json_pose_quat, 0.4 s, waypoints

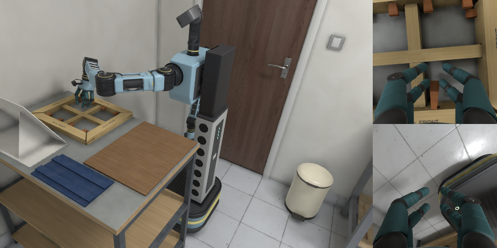R 150 -281 373, -1 0 -100, -83 56 0, 20, tips 19 -18 131, 19 18 131, -19 18 131, -19 -18 131. L 506 376 899, 2 34 -94, 100 -10 -1, 27, tips 19 22 131, 19 -22 131, -19 -17 133, -19 16 133. Base. Camera -586 1259 1634, 38 -76 -53, -87 -49 8
{"right": {"position": [0.150, -0.281, 0.373], "rotation": [0.002, 0.469, -0.883, -0.002], "gripper": 0.020, "thumb": [0.019, -0.018, 0.131], "index": [0.019, 0.018, 0.131], "middle": [-0.019, 0.018, 0.131], "ring": [-0.019, -0.018, 0.131]}, "left": {"position": [0.506, 0.376, 0.899], "rotation": [0.121, -0.730, -0.661, -0.124], "gripper": 0.027, "thumb": [0.019, 0.022, 0.131], "index": [0.019, -0.022, 0.131], "middle": [-0.019, -0.017, 0.133], "ring": [-0.019, 0.016, 0.133]}, "base": [0.000, 0.000, 0.000]}

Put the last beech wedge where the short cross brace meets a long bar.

{"right": {"position": [0.149, -0.281, 0.373], "index": [0.019, 0.018, 0.132], "middle": [-0.019, 0.018, 0.132], "ring": [-0.019, -0.018, 0.132]}, "left": {"position": [0.511, 0.376, 0.887], "rotation": [0.115, -0.729, -0.662, -0.128], "middle": [-0.019, -0.005, 0.129], "ring": [-0.019, 0.003, 0.129]}}
